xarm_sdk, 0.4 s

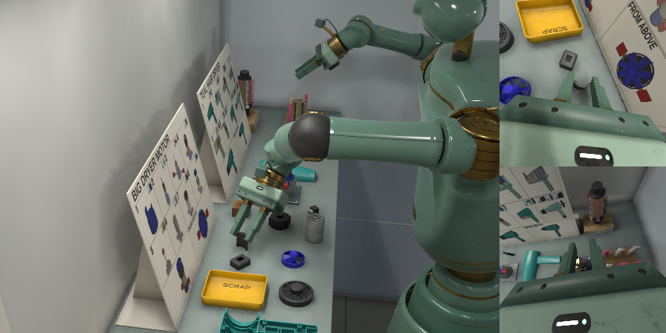R 483 -459 205, 77 6 -64, 8 -100 0, 24. L 554 185 41, 35 62 -70, 87 -49 0, 31. Base. Camera 384 1412 851, 11 -88 -46, -99 -14 3
right.set_servo_cartesian([483.2, -459.0, 205.1, 179.8, -50.1, 4.5])
right.set_gripper_position(185)
left.set_servo_cartesian([554.3, 185.4, 40.5, 180.0, -45.4, 60.5])
left.set_gripper_position(239)
base.move(0.0, 0.0, 0.0)

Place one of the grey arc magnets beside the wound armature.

right.set_servo_cartesian([483.3, -459.0, 205.1, 179.9, -50.1, 4.5])
left.set_servo_cartesian([542.4, 156.5, 77.5, 179.6, -45.1, 53.9])
left.set_gripper_position(163)
base.move(0.0, -0.2, 0.0)
